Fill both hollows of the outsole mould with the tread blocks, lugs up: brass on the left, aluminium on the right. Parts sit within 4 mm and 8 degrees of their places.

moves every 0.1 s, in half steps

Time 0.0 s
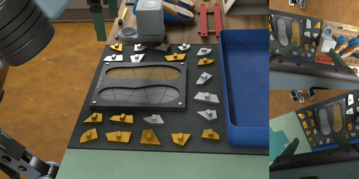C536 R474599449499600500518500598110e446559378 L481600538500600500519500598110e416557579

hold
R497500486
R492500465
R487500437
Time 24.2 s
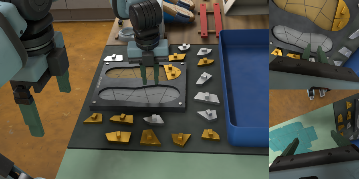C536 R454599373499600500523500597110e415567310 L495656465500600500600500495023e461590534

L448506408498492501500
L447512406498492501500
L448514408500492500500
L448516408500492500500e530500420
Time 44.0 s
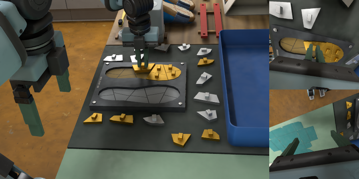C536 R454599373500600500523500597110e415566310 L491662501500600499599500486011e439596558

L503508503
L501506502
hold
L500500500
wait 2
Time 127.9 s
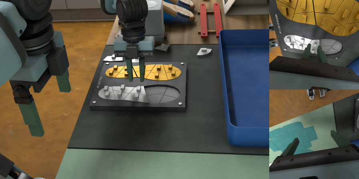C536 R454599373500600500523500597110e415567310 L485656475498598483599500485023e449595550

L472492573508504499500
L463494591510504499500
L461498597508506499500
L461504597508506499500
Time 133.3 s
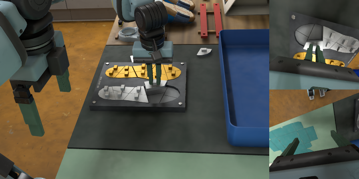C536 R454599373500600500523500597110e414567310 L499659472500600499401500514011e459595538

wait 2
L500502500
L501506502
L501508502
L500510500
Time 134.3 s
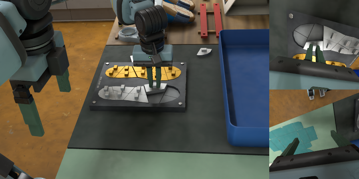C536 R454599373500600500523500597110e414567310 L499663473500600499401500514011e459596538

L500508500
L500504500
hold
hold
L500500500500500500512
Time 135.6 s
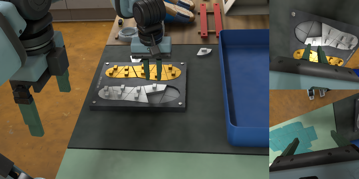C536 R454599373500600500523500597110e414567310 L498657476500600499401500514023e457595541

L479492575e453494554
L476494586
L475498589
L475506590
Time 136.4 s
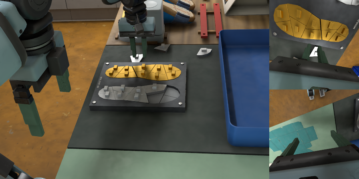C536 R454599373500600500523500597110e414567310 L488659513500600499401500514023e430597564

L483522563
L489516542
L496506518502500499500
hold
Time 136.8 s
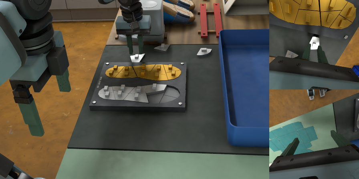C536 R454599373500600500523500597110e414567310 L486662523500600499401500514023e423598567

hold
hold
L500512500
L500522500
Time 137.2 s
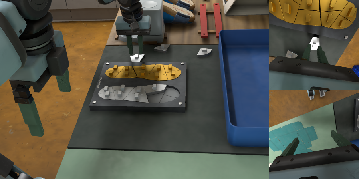C536 R454599373500600500523500597110e414567310 L486663522500600500401500514023e423599567

L500522500
L500516500
L500510500
hold
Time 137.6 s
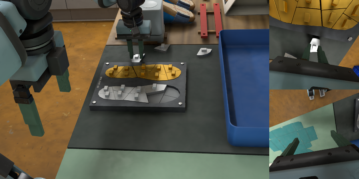C536 R454599373500600500523500597110e414567310 L486667522500600500401500514023e423599567

L500500500
hold
L500500500500500500477
hold
L500500500
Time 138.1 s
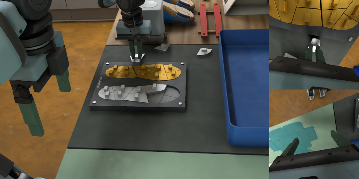C536 R454599373500600500523500597110e414567310 L486667522500600500401500514011e423599567

hold
L500494500
L500470500
L501446496
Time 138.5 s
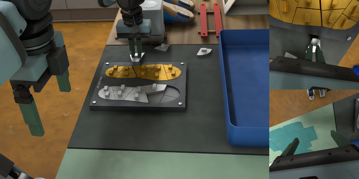C536 R454599373499600500523500597110e414567310 L486664522500600500401500514011e423599567

L506438473
L512446447e537486485
L519466420e560482471
L524484401e573480461
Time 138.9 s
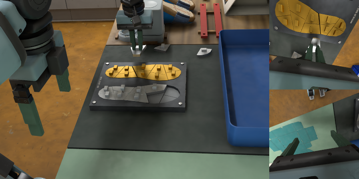C536 R454599373500600500523500597110e414566310 L488653512500600500401500514011e430596564

L523494393
L523496391
L523500391
L525504392
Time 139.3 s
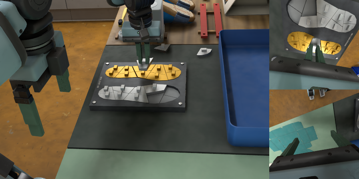C536 R454599373499600500523500597110e414566310 L493652488500600500401500514011e448593551

L523508393e568494427
L522510396e562494422
L519510413e549496431
L514512436
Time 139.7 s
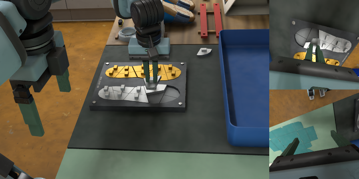C536 R454599373500600500523500597110e414566310 L498654467500600500401500514011e461593535

L508522466
L501532489
L500524500
L501508502
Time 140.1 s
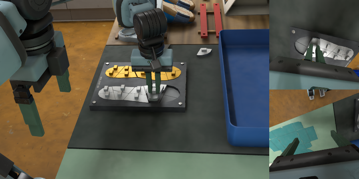C536 R454599373499600500523500597110e414566310 L498660462500600500401500514011e464595531

hold
hold
hold
L501502502
L501506502
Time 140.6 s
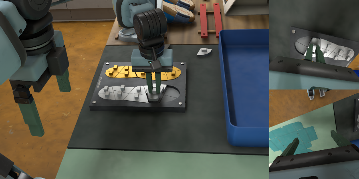C536 R454599373500600500523500597110e414566310 L499660462500600500401500514011e464595531

L500510500
L500512500
L500512500
L498510501
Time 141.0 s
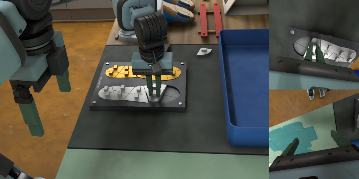C536 R454599373500600500523500597110e414566310 L499663462500600500401500514011e464596531

L498506501
L500506500
L500504500
L500502500
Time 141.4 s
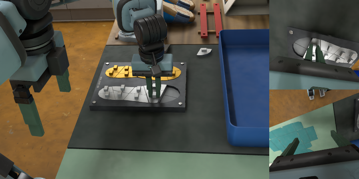C536 R454599373500600500523500597110e414566310 L498664463500600500401500514011e464597531

hold
hold
L500500500500500500512
hold
hold
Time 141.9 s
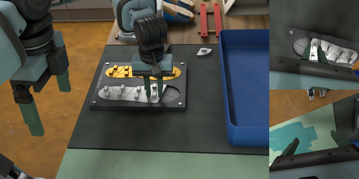C536 R454599373500600500523500597110e414566310 L498664463500600500401500514023e464597531

hold
L500486500
L500462500
L502456512
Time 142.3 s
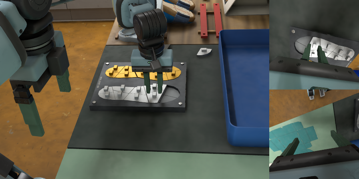C536 R454599373499600500523500597110e414566310 L499659463500600500401500514023e464595531

L503474535
L507490559502500499500
L512492580504502499500e469494546
L515492594504502501500e461492553
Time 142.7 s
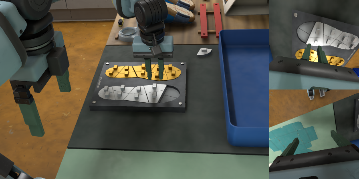C536 R454599373499600500523500597110e414566310 L501656477501600501401500515023e459594539

L514496599504502501500e458498552
L515498596e460500545
L513502597504502501500e460502543
L513504597
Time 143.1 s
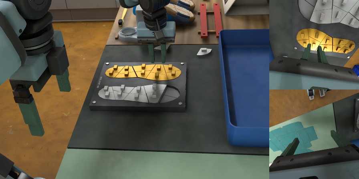C536 R454599373499600500523500597110e414566310 L504656498501600504401500517023e450594549

L513508597504502499500
L513508597506502498500
L513514597
L513516597504502501500
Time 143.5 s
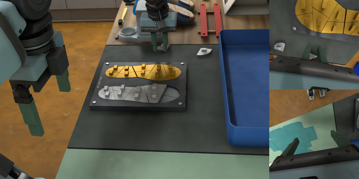C536 R454599373500600500523500597110e414566310 L507658519501600506402500518023e442596556

L513518597504502499500
L512518587504502499500e478498516
L510516568504500499500
L508510544
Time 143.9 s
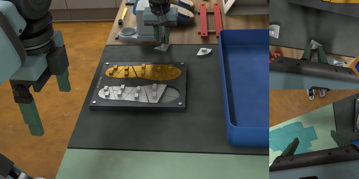C536 R454599373500600500523500597110e414566310 L510662536502600509402500519023e437596559

hold
L501500504
hold
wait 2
L500512500500502500500
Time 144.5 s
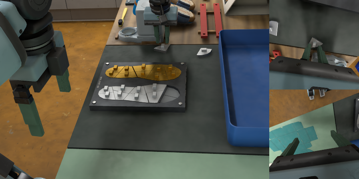C536 R454599373499600500523500597110e414566310 L510662538502600509402501519023e437597560

L500522500
L500522500
L500516500
L500508500
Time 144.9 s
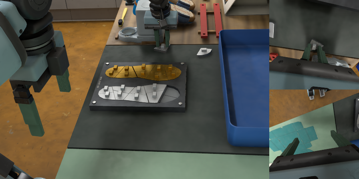C536 R454599373499600500523500597110e414566310 L510666538502600509402500519023e437598559

hold
hold
L500500500500500500477
hold
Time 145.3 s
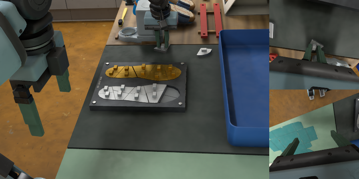C536 R454599373500600500523500597110e414566310 L510666538502600509402501519012e437598559

hold
hold
L499486498
L499458498
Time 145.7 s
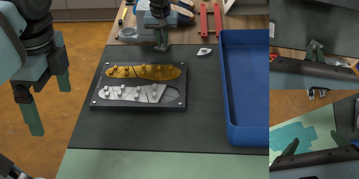C536 R454599373499600500523500597110e414566310 L510664537502600509402500519011e437598559

L501440489500512500500
L501442470500534500500
L501458447500560500500
L501478428501584502500
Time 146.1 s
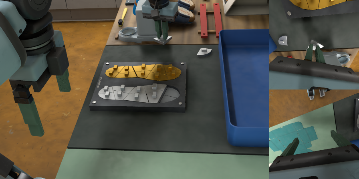C536 R454599373500600500523500597110e414566310 L510653529505600508414501550011e437595559

L502490417501598502500e521488487
L500494413500600500500
L500494411500600500500
L500498411500600500500
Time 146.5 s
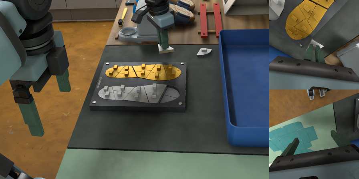C536 R454599373499600500523500597110e414566310 L510652510510600503472500596011e442594556

L500498411498602501500
L498500412498602501500e533492472
L498500412500600500500
L499500414500600500500
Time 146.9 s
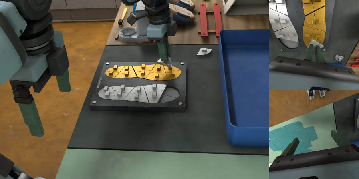C536 R454599373500600500523500597110e415567310 L509652491509599495546500589011e449593550

L498504412500600500500
L499506414500600500500e541498452
L496506413500602500500e542500448
L496508413500602500500e540500444
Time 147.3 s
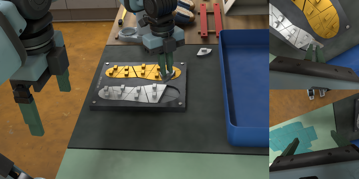C536 R454599373499600500523500597110e414566310 L508653472503600491595500532011e458593539

L495510423500590500500
L499504439498572501500
L498514463500548500500
L499528484
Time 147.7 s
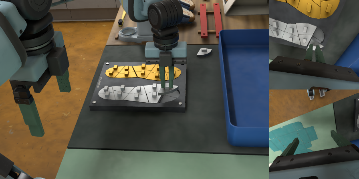C536 R454599373499600500523500597110e414566310 L508656461498600490599500486011e464595530

L499530498
L501516502500500500500
hold
hold
hold
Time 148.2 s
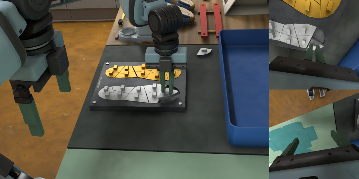C536 R454599373500600500523500597110e414566310 L508659461498600490599500486011e465597529

L498502501
L499504503
L501508502
L500510500
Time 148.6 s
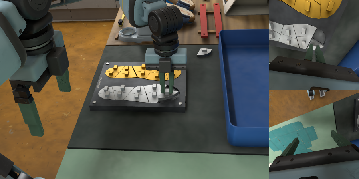C536 R454599373500600500523500597110e414566310 L508660461498599490599500486011e465597529

L499512498
L499510496
L496508495
L496506495
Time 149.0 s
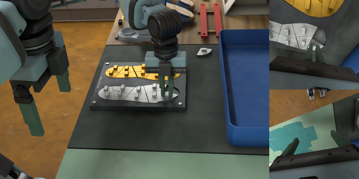C536 R454599373500600500523500597110e414566310 L507662460498599490599500486011e465598529

L499506498
L500506500
hold
hold
L500500500500500500512
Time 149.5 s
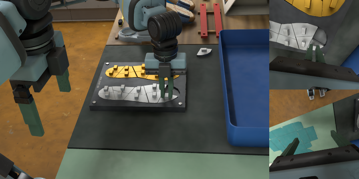C536 R454599373500600500523500597110e414566310 L507663460498599490599500486011e465598529

hold
hold
hold
L500494500
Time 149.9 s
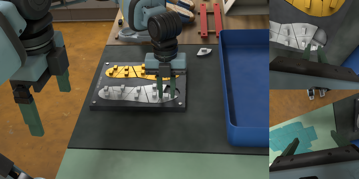C536 R454599373500600500523500597110e414566310 L507663460498599490599500486023e465599529

L500472500
L504456505500498500500e497476505
L511466521500486500500e495478510
L523484543502470499500
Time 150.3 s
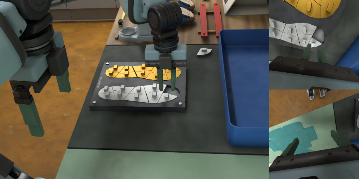C536 R453599373499600500523500597110e414567310 L508657462499600490600500490023e464595530

L538492563502456499500
L548494579503446501500
L549496585503442501500
L548498585504440501500e489492516
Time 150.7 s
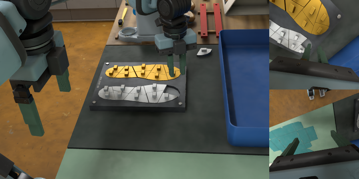C536 R454599373500600500523500597110e414567310 L518655478502600492596501528023e461595535

L548502585504440501500
L549502585504442501500
L548510585503442503500
L547510583503442503500
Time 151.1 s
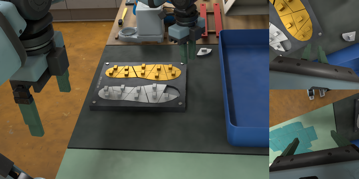C536 R454599373499600500523500597110e414566310 L529656496503600496574501567023e460595536

L547512583503442501500
L546514582503442501500
L546516580503444503500e520506466
L544518574503448503500
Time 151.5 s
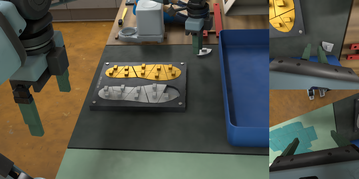C536 R454599373500600500523500597110e414566310 L539659514501600498538501592023e463597532

L538516563503456501500
L527514550500464500500
L516508528500480500500
hold
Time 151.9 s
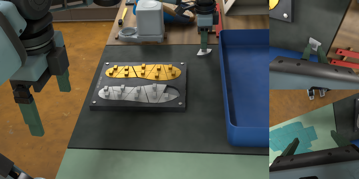C536 R454599373500600500523500597110e414566310 L545662525500600498513502599023e468601521

L502500499502500499500
hold
hold
L500512500
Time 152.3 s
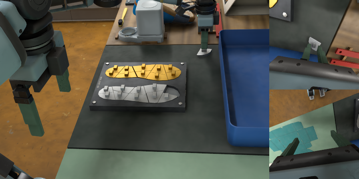C536 R454599373500600500523500597110e414566310 L545662525500600499513501599023e468601521

L500522500500502500500
L500522500
L500516500
hold
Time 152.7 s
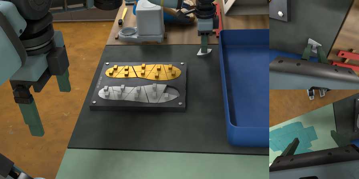C536 R454599373499600500523500597110e414566310 L545667525500600499513501599023e469603520

hold
hold
L500500500500500500477
hold
